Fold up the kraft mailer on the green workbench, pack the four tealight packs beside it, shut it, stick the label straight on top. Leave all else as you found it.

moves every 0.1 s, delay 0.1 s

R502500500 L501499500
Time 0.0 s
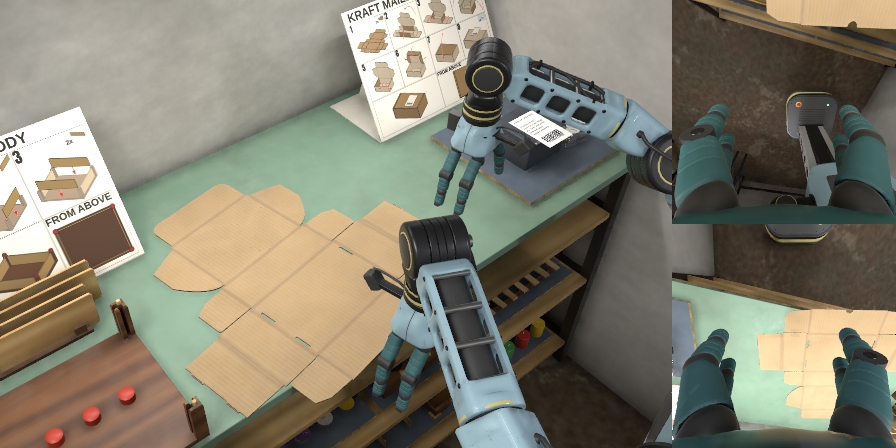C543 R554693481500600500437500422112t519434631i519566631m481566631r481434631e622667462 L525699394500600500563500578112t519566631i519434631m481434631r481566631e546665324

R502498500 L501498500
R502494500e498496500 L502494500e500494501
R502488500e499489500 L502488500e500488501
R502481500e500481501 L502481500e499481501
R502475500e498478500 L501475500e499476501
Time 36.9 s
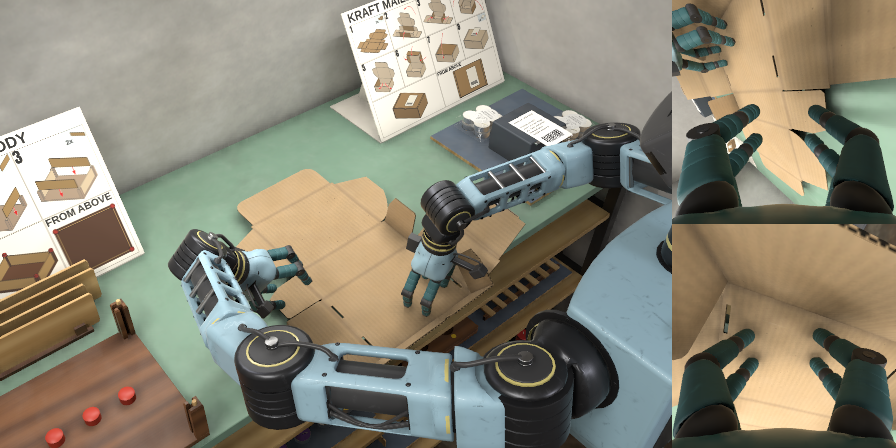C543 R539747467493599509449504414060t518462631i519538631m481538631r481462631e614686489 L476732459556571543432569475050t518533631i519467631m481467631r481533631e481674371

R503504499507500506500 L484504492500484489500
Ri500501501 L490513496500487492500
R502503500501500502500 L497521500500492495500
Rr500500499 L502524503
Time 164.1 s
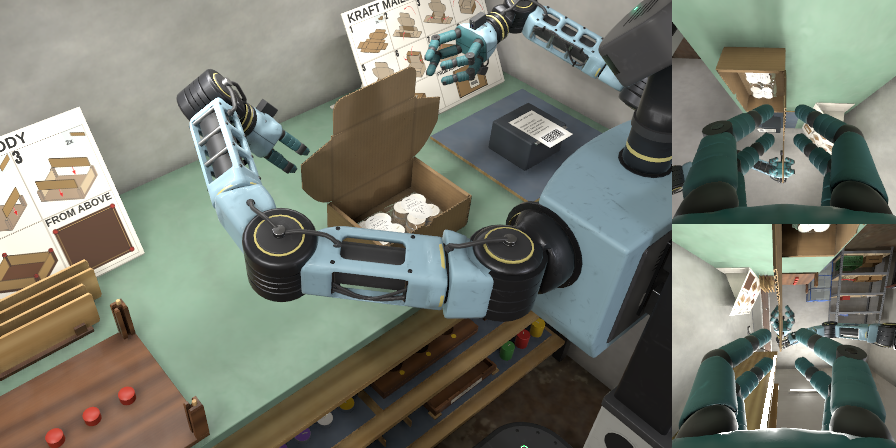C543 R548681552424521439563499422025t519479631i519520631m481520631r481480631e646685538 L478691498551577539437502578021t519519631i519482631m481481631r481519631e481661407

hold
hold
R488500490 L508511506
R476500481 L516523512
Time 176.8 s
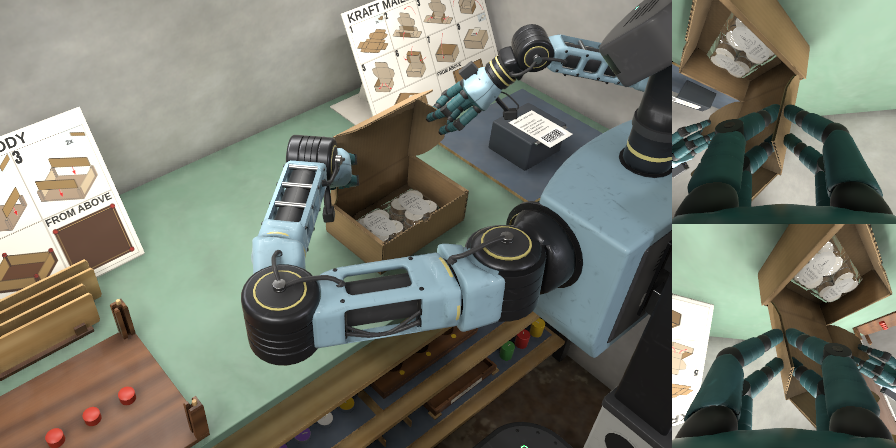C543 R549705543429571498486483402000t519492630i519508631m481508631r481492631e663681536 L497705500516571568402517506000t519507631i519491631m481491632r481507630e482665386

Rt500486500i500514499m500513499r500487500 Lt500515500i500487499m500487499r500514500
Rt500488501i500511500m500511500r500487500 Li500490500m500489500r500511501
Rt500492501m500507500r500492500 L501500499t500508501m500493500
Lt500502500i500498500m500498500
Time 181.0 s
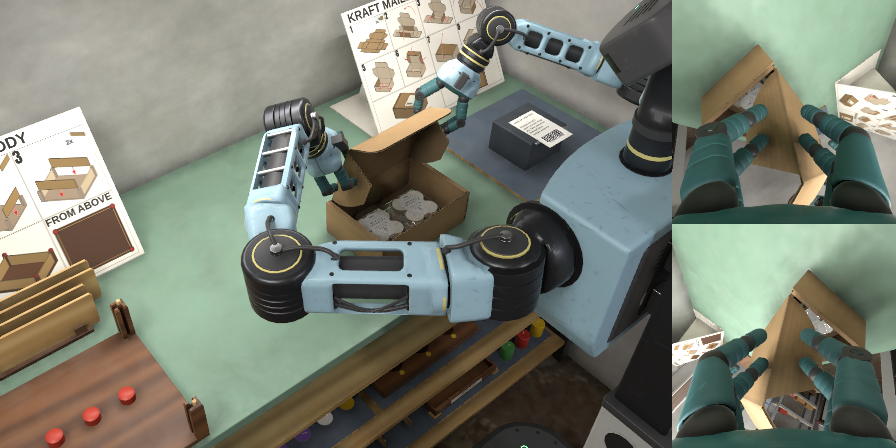C543 R545707541446581475584546470034t519475631i519525631m481525631r481474631e647682539 L501707504534581548486454588034t519525631i519475631m481475630r481526631e480666401

R514519484511500509500 L514519483511500509500
R514520485510499509500 L513521484510500508500
R513520486509499508500m500499499r500503499 L512520485509500507500m500501501
R509514490 L508513490507500505500r500498500
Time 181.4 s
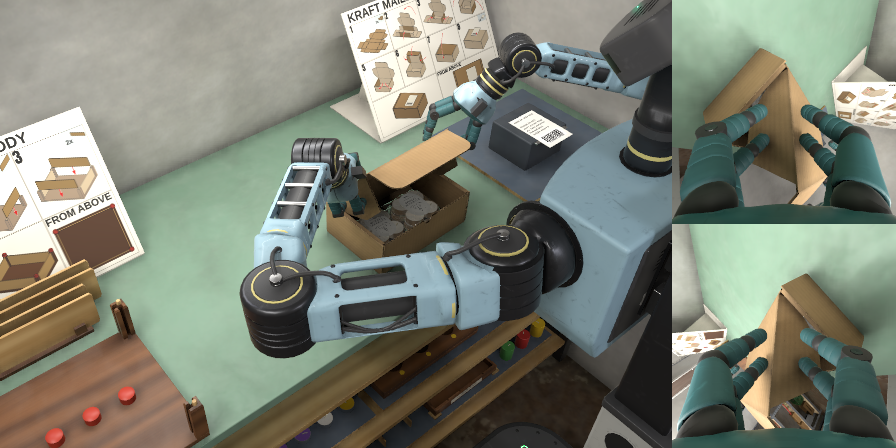C543 R549714536437577487577560478034t519475631i519525631m481525631r481473632e659684536 L505714499525577559492441580034t519525631i519475631m481475631r481526631e481668390

Rr500503499 Lr500498499
Rm500499500r500503499
R500501500500500500500
Rr500503499 L501500500r500498500
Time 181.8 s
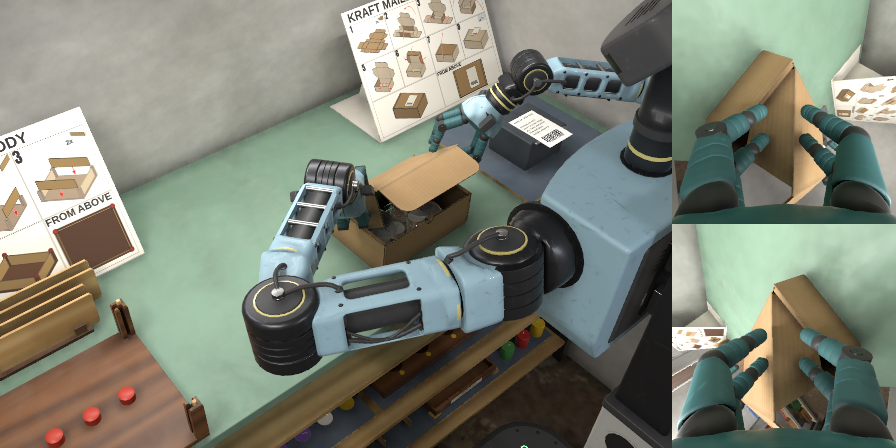C543 R552717534434574490575564482034t519475631i519525631m481525631r481474631e664685534 L507717496521574564495436576034t519525631i519475631m481475632r481526631e482669386

R502498501t500494500i500506500m500505500r500497500 Lr500498500
R507490509t500487500i500513500m500514500r500488500
R510481517501499499500m500516500r500486500
R502471520505493494500m500509500r500490500 Lm500501499
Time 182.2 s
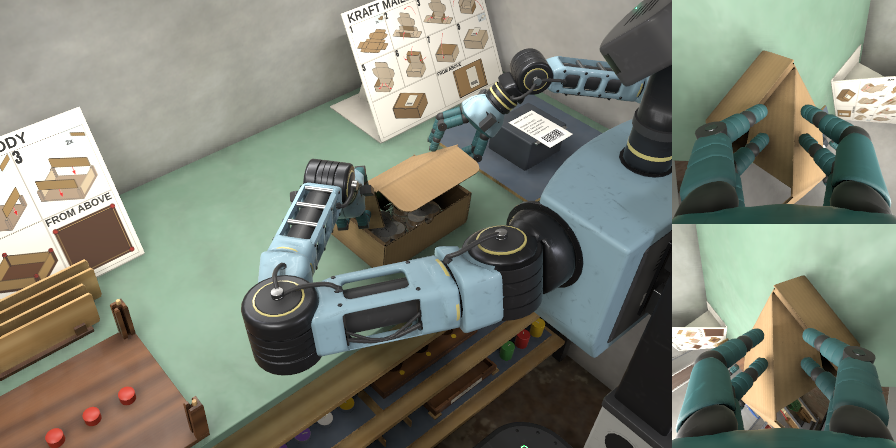C543 R552716534434574490575564482044t519469631i519530631m481530631r481471631e665684534 L507717496521574564495436577034t519525631i519475631m481475632r481525631e482669386

R489465516508486489500m500503500
R476463510511481485500m500499500r500499500
R471464505512480483500
R469470499513479483500
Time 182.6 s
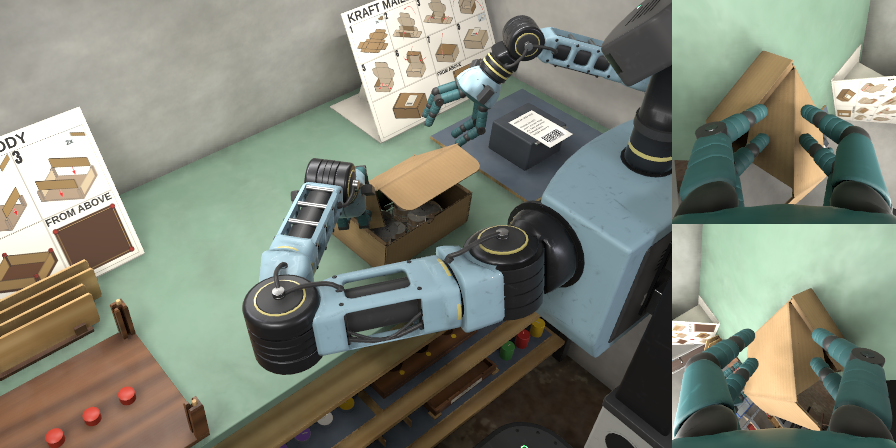C543 R550706541444582487583556497059t519462631i519537631m481539631r481462631e654680538 L507717496521574564495436577034t519525631i519475631m481475631r481525631e482669386

R470477494513479483500
R470491488513479483500
R470504482513479483500
R470517476514480484500 Lr500497500
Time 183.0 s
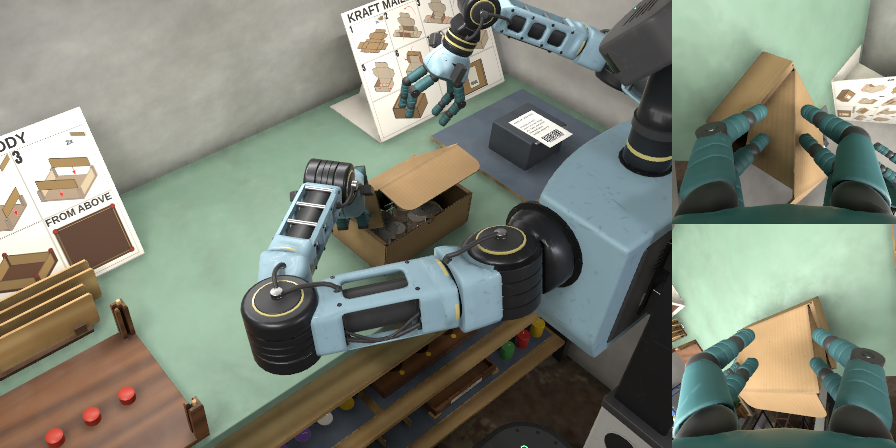C543 R539698540466593488589536527059t519462631i519538631m481538631r481462631e631672540 L507717496521574564495436577034t519525631i519475631m481475631r481526631e482669386

R470525472513480484500
R471529469513480484500
R473529470512481485500
R484523476509487490500 Lm500501501
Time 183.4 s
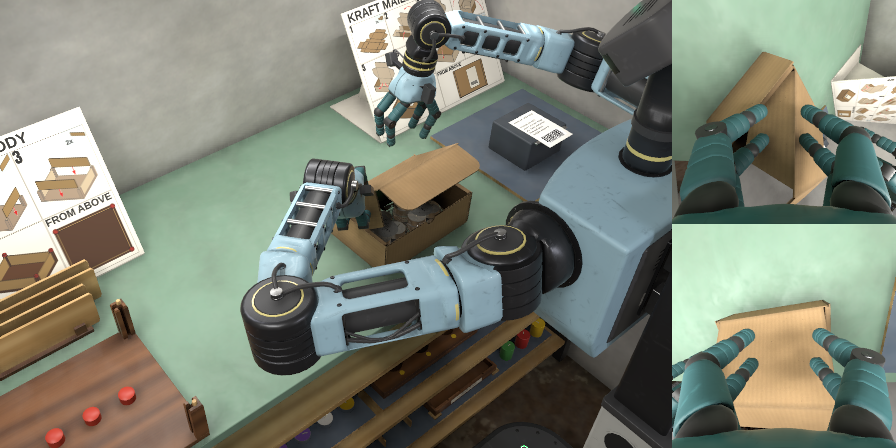C543 R529705531488599497584512553059t519462631i519538631m481538631r481462631e610668534 L507717496521574564495436577034t519525631i519475631m481475631r481526631e482669386

R495516485 L500499498t500495500i500505500m500505500r500498499
R504512491 L492492493r500499499
R507510494 L485484485498499500500t500495500i500505500m500505500
L489478475491494499500t500500499i500502499m500502499r500497499
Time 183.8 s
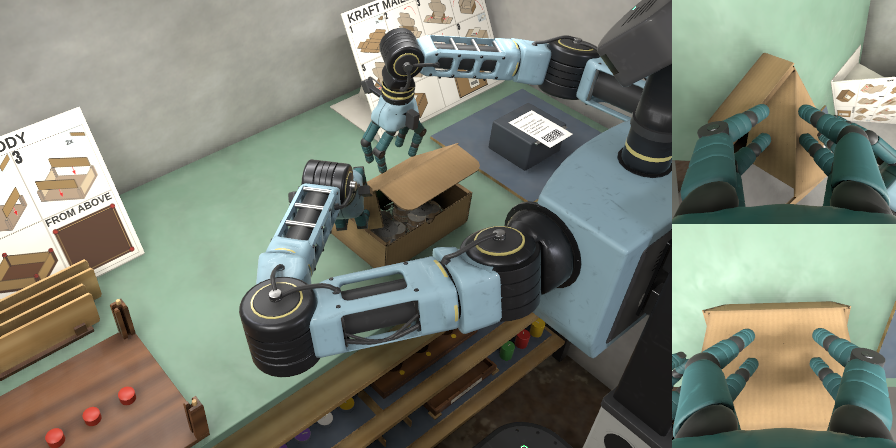C543 R525712525497600504578499563059t519462631i519538631m481538631r481462631e603668529 L506717495521574564495436577027t519521631i519478631m481478631r481526631e482669385

L501476467484488499500t500496499i500508498m500508498r500490498
R502502498 L513476464479484499500t500492497i500513495m500513495r500484496
L520477465477482499500t500498501i500501501m500501501r500497501
Re501502500 L525481467476481499500t500502501i500499501m500498501r500502501e496486514
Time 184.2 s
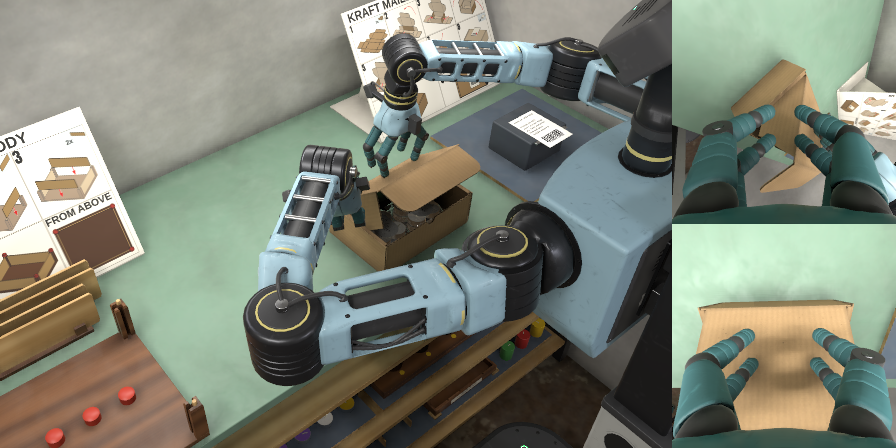C543 R526714524497600504578499563059t519462631i519538631m481538631r481462631e603669529 L504709485516583554485448584015t519517630i519485629m481486629r481517629e484665380

L530485469475481499500i500494503m500494503r500504503
L536491472475481499500r500501501
L543496474475482499500
L548501477476481499500i500499500
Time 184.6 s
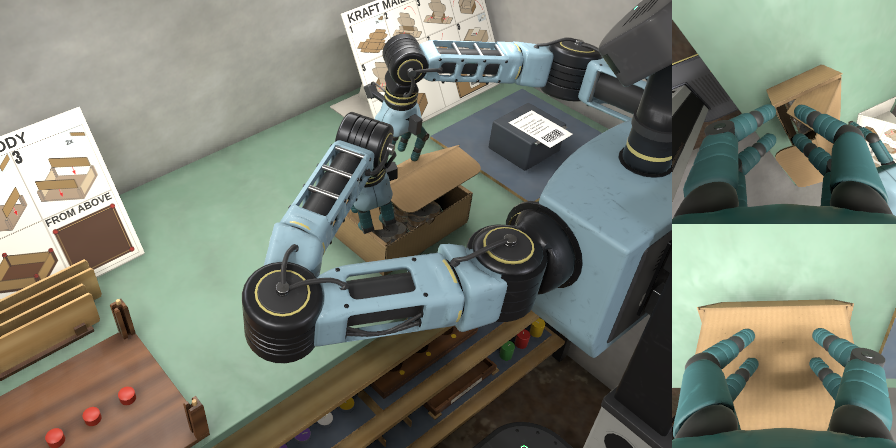C543 R526714524497600504578499563059t519462631i519538631m481538631r481462631e603669529 L513704473507595531464474589019t519518631i519483631m481483631r481518631e482660386

L552504480476482499500
L555506489478483498500
L556507501481486498500e509492573
Rm500501501 L551506518487490499500
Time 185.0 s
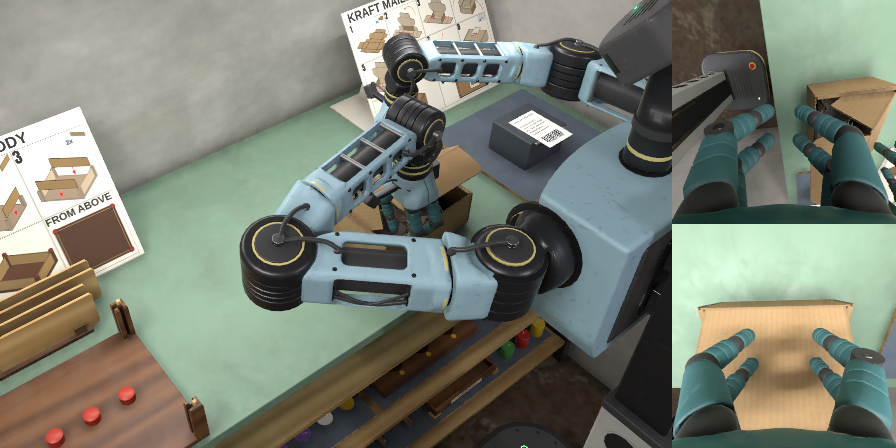C543 R526714524497600504578499563059t519462631i519538631m481538631r481462631e603669529 L528705466504600508446496584020t519519631i519482631m481482631r481518631e480658404

L545504532
L541503541
L537502542
L526502529
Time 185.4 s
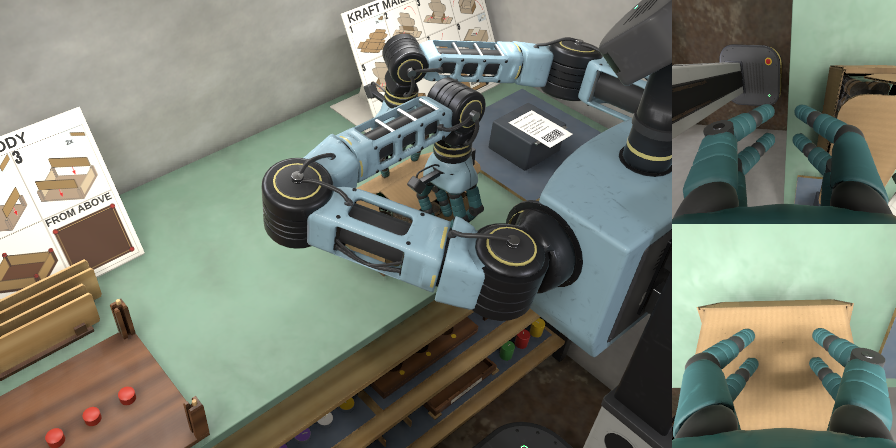C543 R526714524497600504578499563059t519462631i519538631m481538631r481462631e603669529 L545707472505600493437508577020t519519631i519482631m481482631r481518631e487656429

L514501514
hold
L501499500
hold
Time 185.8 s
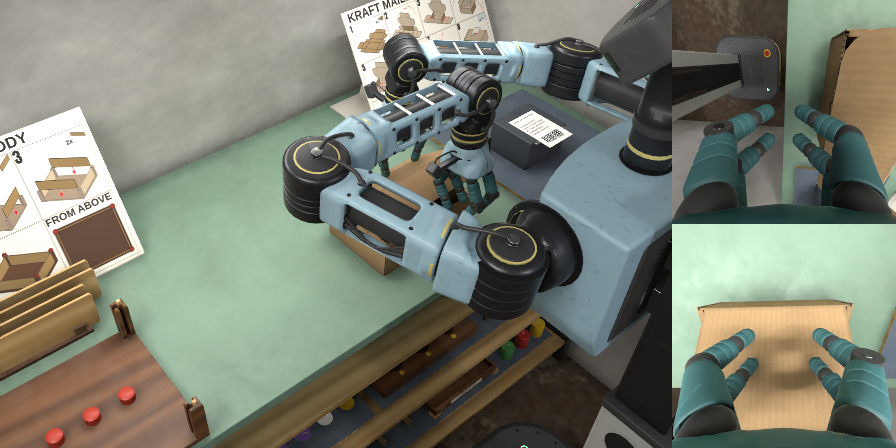C543 R526714524497600504578499563059t519462631i519538631m481537631r481462631e603669529 L553707482505600493437509577020t519519631i519482631m481482631r481518631e491656437

L500501501
Rm500501500 L498508506
L496517511501499502500
L495522512504499504500
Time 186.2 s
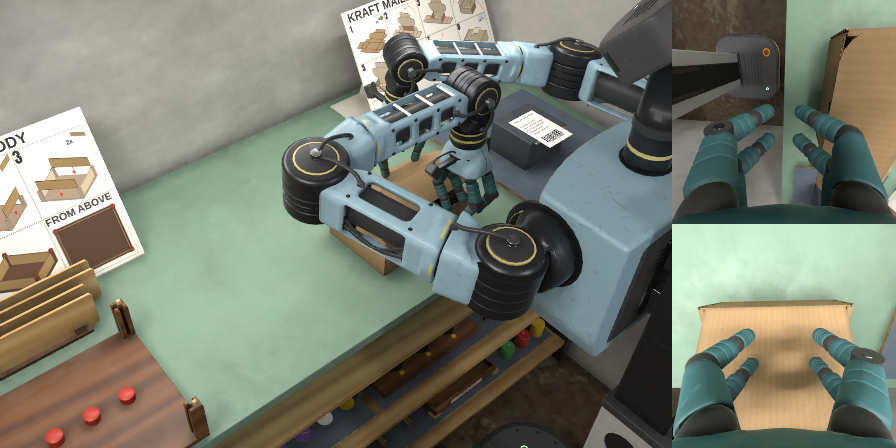C543 R526714524497600504578499563059t519462631i519538631m481538631r481462631e603669529 L553707482505600494437508577020t519519631i519482631m481482631r481518631e491656437

L495523510507499505500
L495521507509499506500t500500501
L495520506509500507500
Rm500502500 L494517507509500508500r500501500
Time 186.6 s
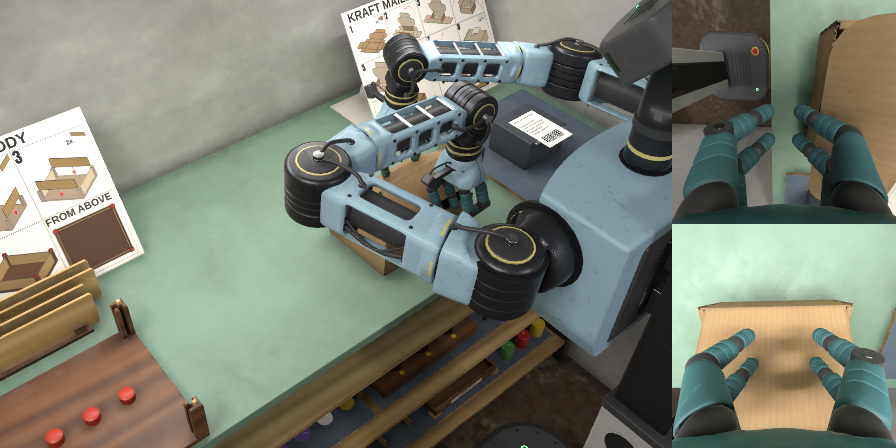C543 R526714524497600504578500563059t519462631i519538631m481538631r481462631e603669529 L551716487500600500436500577019t519518631i519482631m481482631r481517631e492659438

L494515508509500508500
L493514508509500507500
L493513508508500506500t500502500r500502501
L495511506504500503500
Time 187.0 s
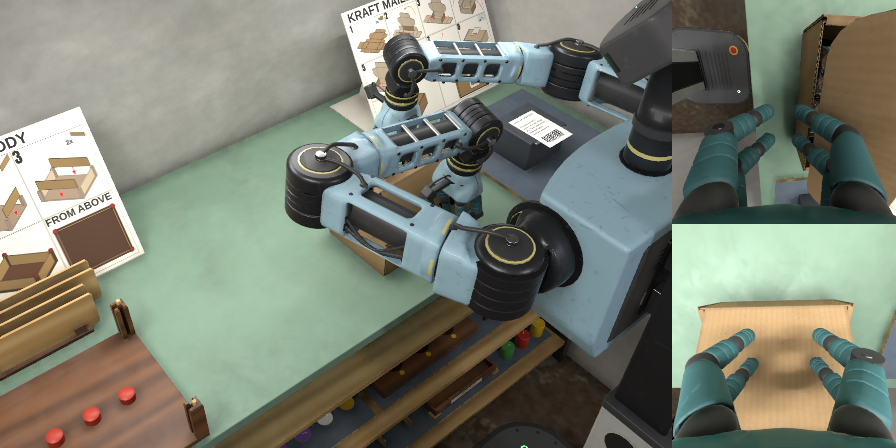C543 R526714524497600504578500563059t519462631i519538631m481538631r481462631e603669529 L548722490491599511437486576019t519517631i519482631m481482631r481517631e492659439

R502501499500499500500 L497508504498500499500
R503502499 L499506502494500495500
L499505502493500494500
R503501499 L499505502493500494500
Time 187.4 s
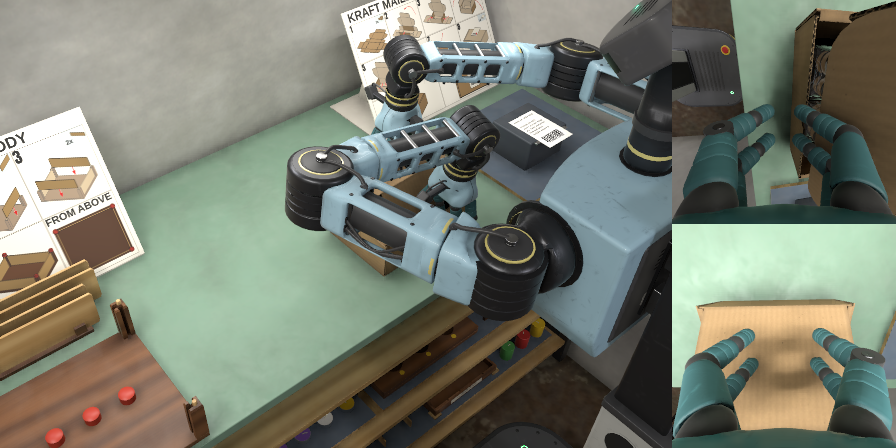C543 R526714524497600504577500563059t519462631i519538631m481539631r481462631e604669529 L547725491490599511437485576020t519518631i519482631m481482631r481518631e492661439

R503501498 L499506501493500494500
R503504497500499500500m500500499 L500509500
R504507496 L500511500497500497500r500501500
R504508495m500499500 L500513499498500498500
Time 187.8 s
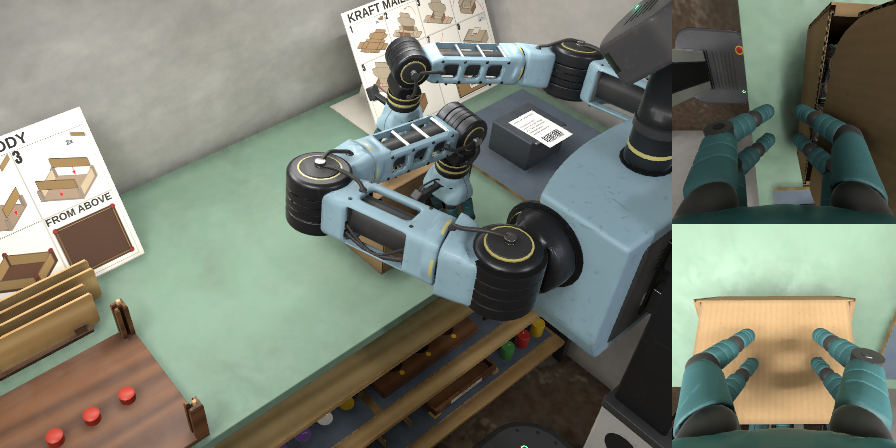C543 R527715523497600504577500563059t519462631i519538631m481539631r481462631e604670530 L546727492497600504436495577020t519518631i519482631m481482631r481518631e492663439

R505509495500500500500 L500512500
R505510495 L500509500
R505510495 L500504500
R504508496 Lr500502500
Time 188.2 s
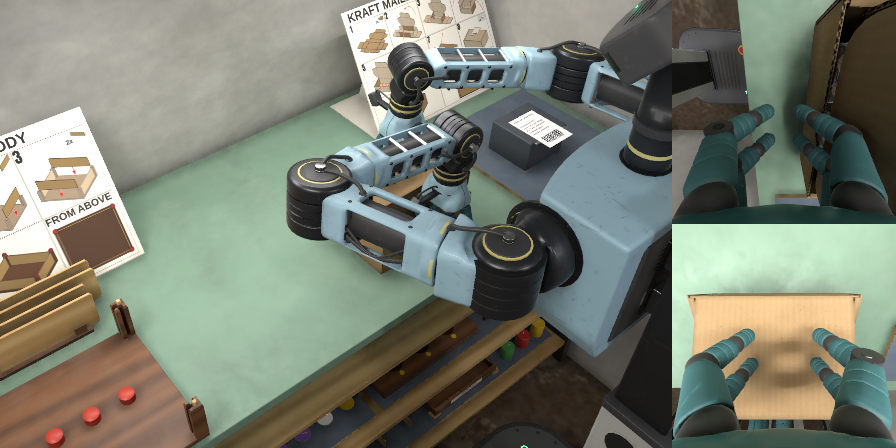C543 R528717522496600504577500564059t519462631i519538631m481538631r481462631e605671530 L547732491499600502436498577019t519518631i519482631m481482631r481518631e492666439

hold
Rr500501501
hold
Lr500503500
R502503497m500499501 L501498500t500502501
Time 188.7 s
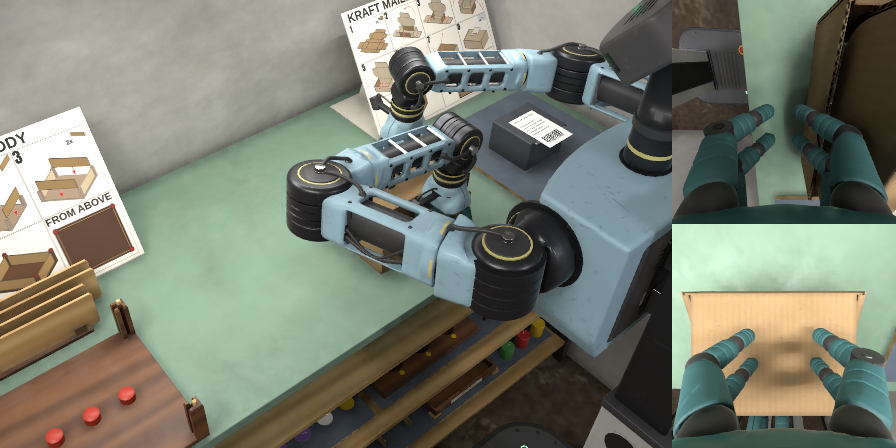C543 R529719522496600504577500564059t519462631i519538631m481538631r481461631e606672530 L547732491499600502436498577019t519517631i519482631m481482631r481517631e492666439

R502505497 L506497493
R502507497 L512496486r500504500
R503509497 L516493481e501495501
R503510497m500499500 L517491480t500499499r500499500e500492501
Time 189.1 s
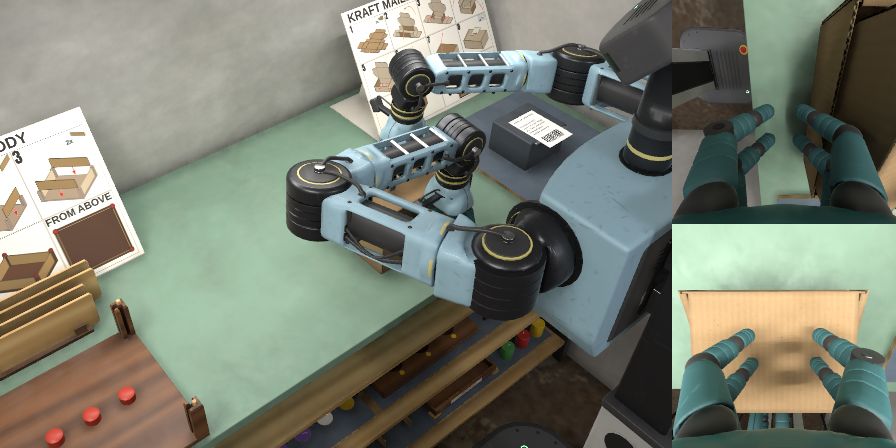C543 R529720521497600504577500564059t519462631i519538631m481538631r481462631e606673530 L548732490499600502436498577021t519519632i519482631m481482631r481518631e492666439

R503512497 L515485483e500490501
R503513497 L512480487e500492501
R502512498 L508474491
R502512498m500499499 L505474494
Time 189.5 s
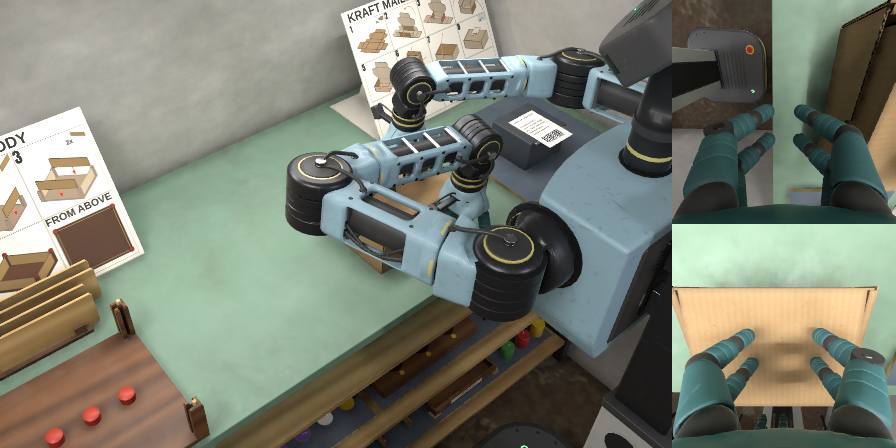C543 R529724520497600504577500564059t519462631i519538631m481538632r481462631e607674530 L553727483499600502436498577020t519518631i519482631m481482631r481518631e492663439

R502512498 L502482497
R501511499 L501491498
R501508499
R501503500t500506500i500494500m500494500r500506500
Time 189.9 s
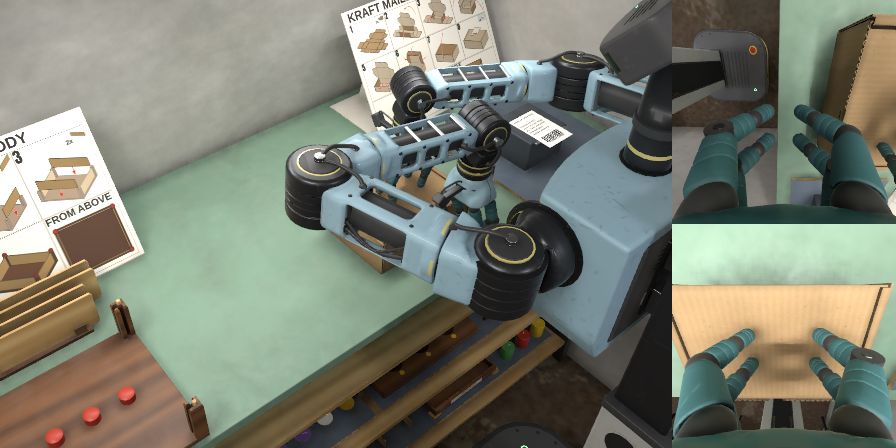C543 R530728520497600504577500564059t519462631i519538631m481537631r481462631e607676530 L555720482499600502436498577020t519518631i519482631m481482631r481518631e492660439

R501493500t500512500i500488500m500488501r500512500
R501481500t500512500i500488500
R501470499t500512500i500488500m500488500r500512500 L501500500
R501465499t500502499i500497499m500497499r500503499
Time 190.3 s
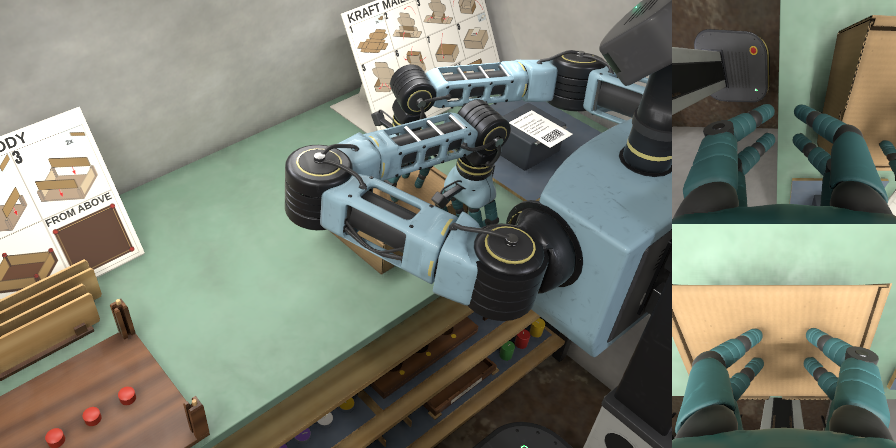C543 R530726520497600504577500564041t519472631i519529631m481529631r481470631e607675530 L554720482499600502436498577020t519518631i519482631m481482631r481518631e492660439

R501465498t500506499i500491498m500491498r500509498
R501467499t500501500i500498500m500498500r500502500
R501478499t500506499i500492498m500493498r500508498
R501489500t500501501i500499501m500499501r500502501
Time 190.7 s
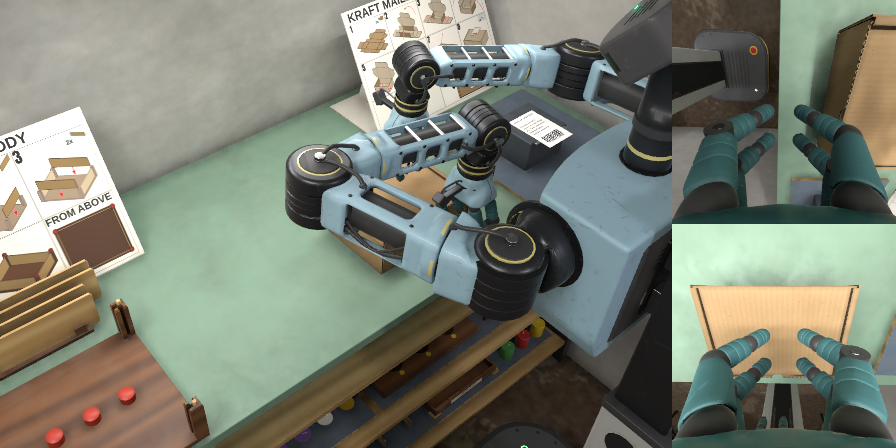C543 R530713520496600504577500564026t519479631i519521630m481521630r481478630e606670531 L555720482499600502436498577020t519518631i519482631m481482631r481518631e492660439

Rt500503499i500496499m500496499r500504499
Rt500499501i500502501m500502501r500498501
Rm500501501r500499501
Ri500502501 B500500499
B498501490
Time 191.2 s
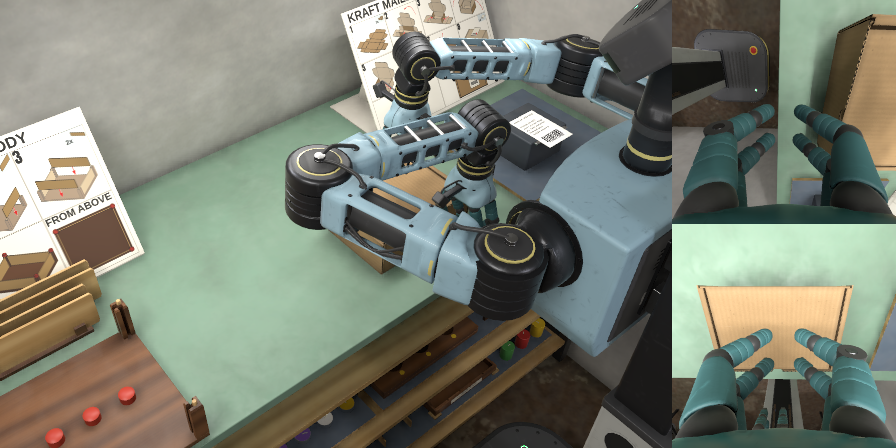C543 R530711520497600504577500564023t519480631i519519631m481520631r481480631e606668531 L555720482499600502436498577020t519518631i519482631m481482631r481518631e492660439

B494503474
R501499499 B490504457
B488506444
B486507436
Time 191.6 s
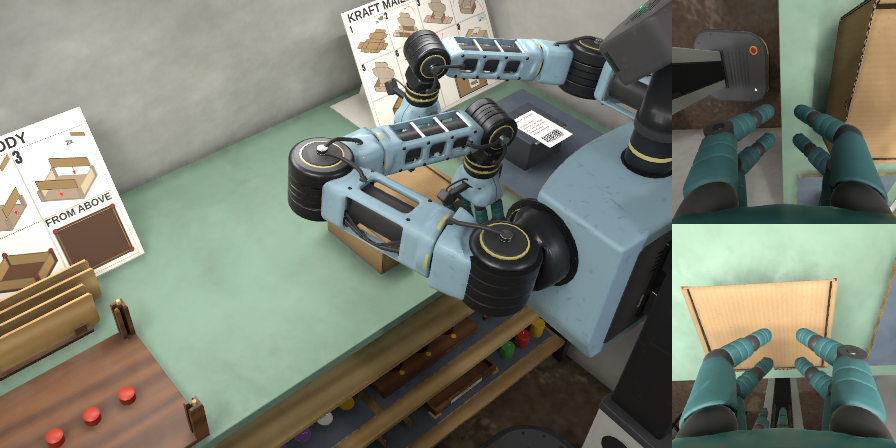C543 R535711522497600504580500560025t519480631i519520631m481520631r481480631e614668528 L558720483499600502440498580020t519518631i519482631m481482631r481518631e494660444

B486507433
B486506438
B489505448
B492504463
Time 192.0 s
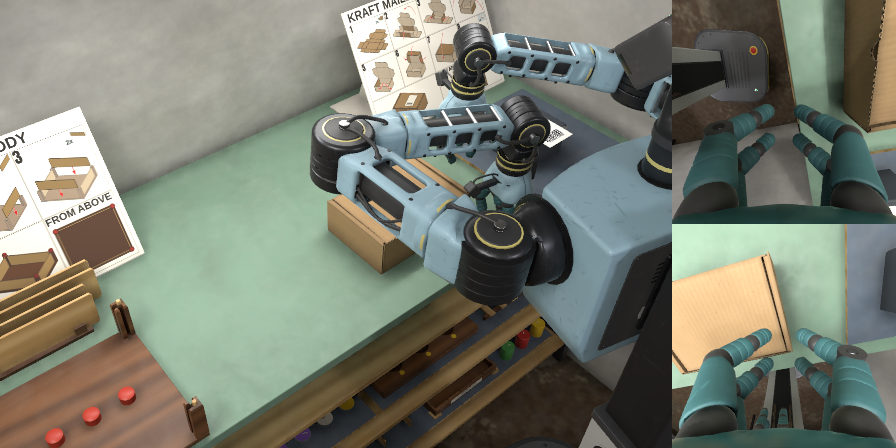C543 R556711527498600505590500544025t519480631i519520631m481520631r481480631e635668519 L571720484499600502456498590020t519518631i519482631m481482631r481518631e501660459

B496502480
hold
hold
hold
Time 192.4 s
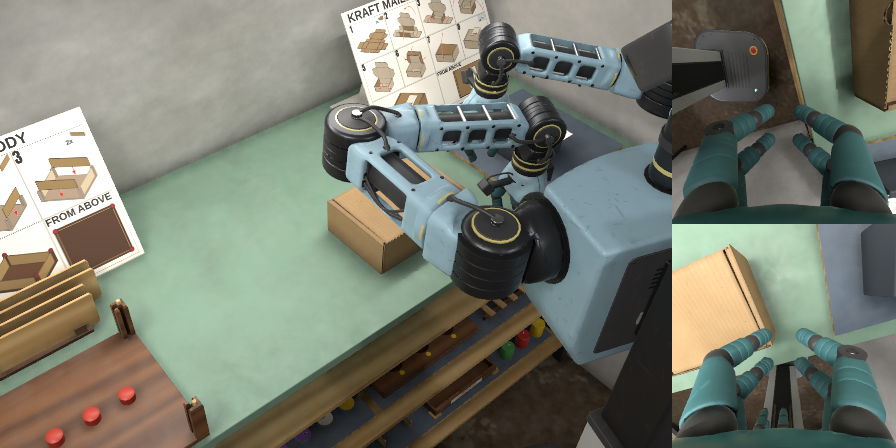C543 R566711528498600505593500536025t519480631i519520631m481520631r481480631e642668514 L578720484499600502464498593020t519518631i519482631m481482631r481518631e504660464

hold
hold
Re497510498
Re494520496
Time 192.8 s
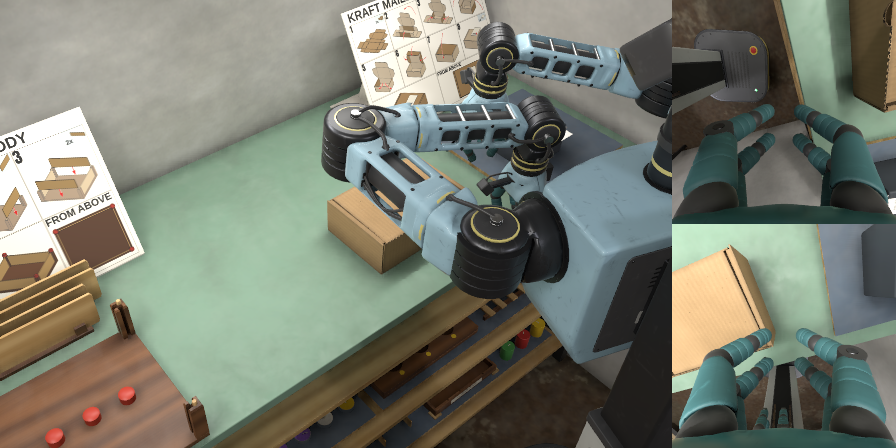C543 R566711528498600505593500536025t519480631i519520631m481520631r481480631e642668514 L578720484500600502464498593020t519518631i519482631m481482631r481518631e504660464

Re491530493
Re488534490
R507500501500503502500e498533491 L494498497500501500500t500505500i500495500m500495500r500505500
R523500505501510509500e528523500 L480494492500504500500
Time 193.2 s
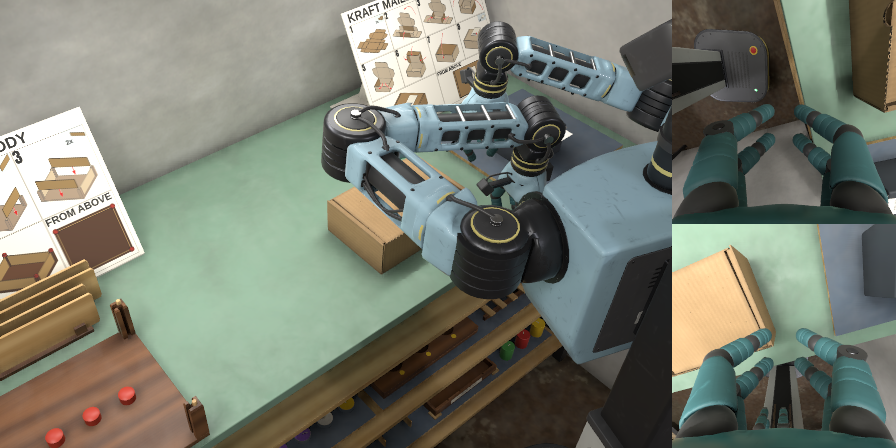C543 R566711528498600505593500536025t519480631i519520631m481520631r481480631e640677512 L577720484500600502464498593020t519518631i519482631m481482631r481518631e504660464

R540500510501516515500 L465491488500506500500
R550499512501520518500 L457489486500508500500
R553499512501521519500 L455489485499508501500
R552499512501521519500 L454488484499508501500
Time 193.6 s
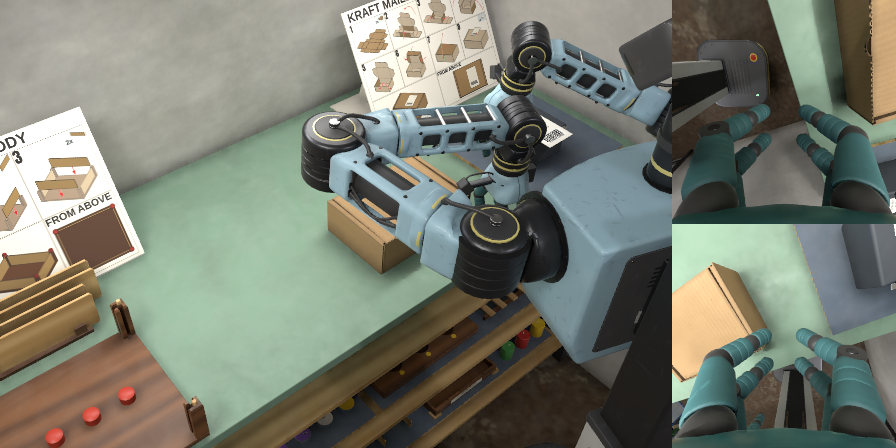C543 R577711531484598507597514521025t519480631i519520631m481520631r481480631e655686512 L567718481500600502470498595029t519523631i519477631m481478631r481523631e495659455

R551499512500521519500 L453488484499508501500
R551499512500521519500 L453488485499509501500
R551499512500522519500 L453489485499509501500
R551500512500522519500e565502461 L453489485499509501500
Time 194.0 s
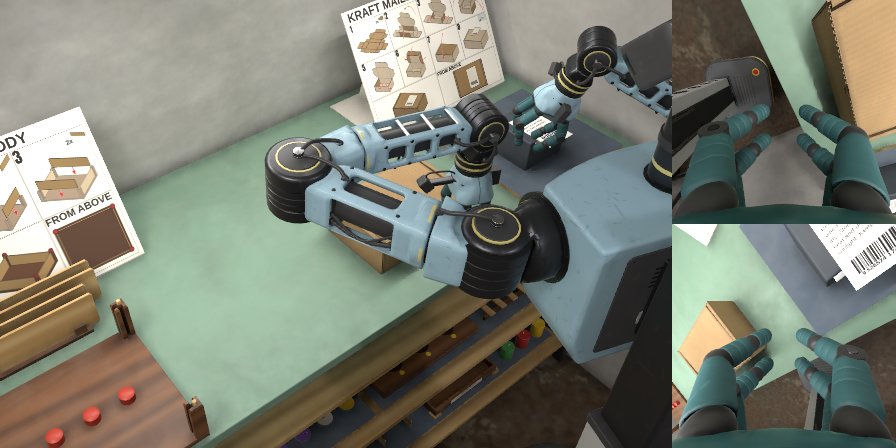C543 R595710536463592515593538496024t519480631i519520631m481520631r481480631e681691505 L551714476500600502480499598030t519523631i519477631m481477631r481523631e484658438

R551500513501521519500 L453488484499508501500
R550501513501521519500 L453488484499508501500
R546503512502521518500 L453488484499508501500
R538508512503522518500 L453489485499509501500
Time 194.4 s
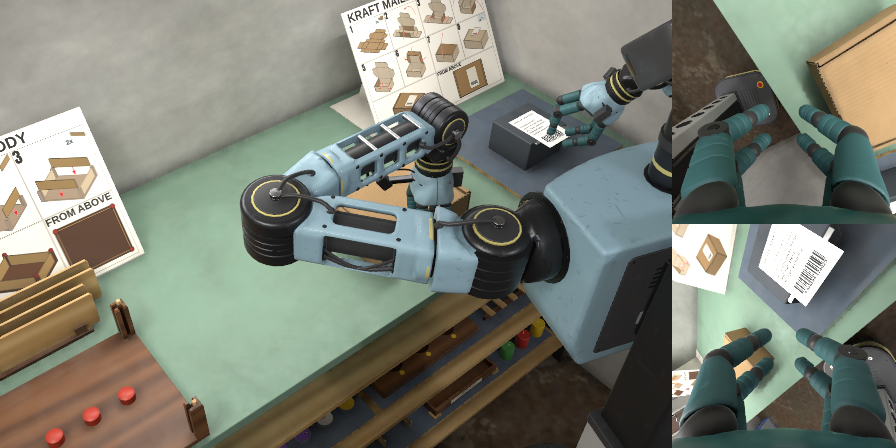C543 R610710541450582526579556476024t519480631i519520631m481520631r481480631e704690490 L536710472501600501489499599030t519523631i519477631m481477631r481523631e478659418

R527516512506522517500 L452489485500509501500
R514526511508522516500 L452488485500508501500
R503534510510521515500e503522479 L452488485500508501500
R494539510512521514500e487562474 L453488485499508501500
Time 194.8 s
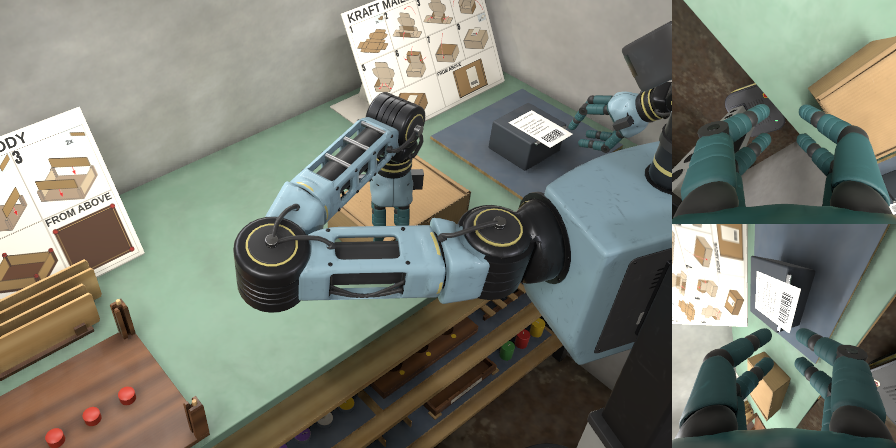C543 R623713546443568545556573460024t519480631i519520631m481520631r481480631e718678477 L520706466501600501500499600030t519523631i519477631m481477631r481523631e478660400

R493537509511519512500e477575470 L459490486499508501500
R495524505508514508500e480554477 L474493491
Re488527487
R499503500
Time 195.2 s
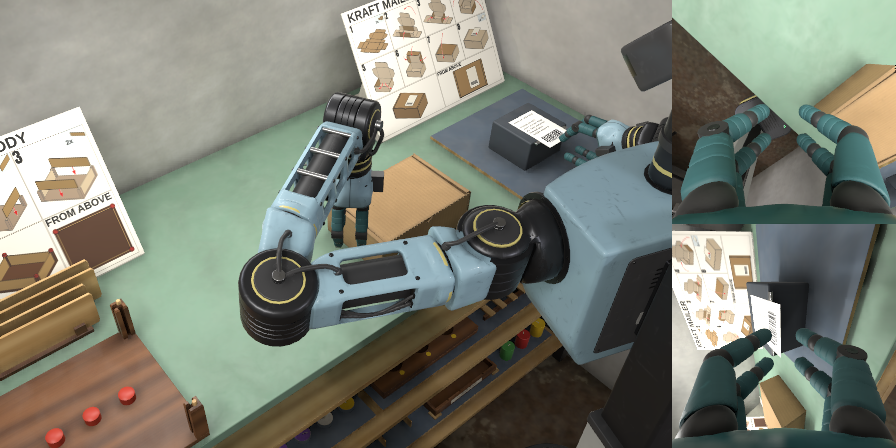C543 R622726550446551567532586460024t519480631i519520631m481520631r481480631e713697468 L503702461501600500510499600030t519523631i519477631m481477631r481523631e480661389

hold
L501500499
R500500502
R497502508
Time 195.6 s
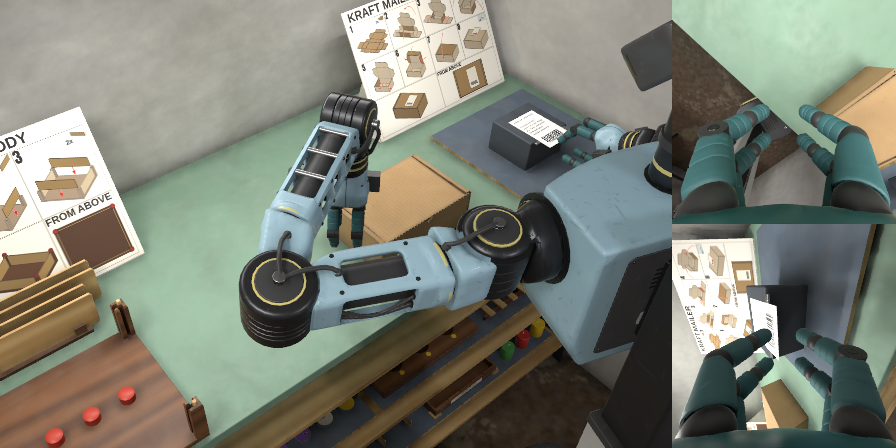C543 R621727551448550569530587460024t519480631i519520631m481520631r481480631e712700467 L502702461500600500510500600030t519523631i519477631m481477631r481523631e480661389

R494503515500499500500
R491503519
R491502517
R494501510
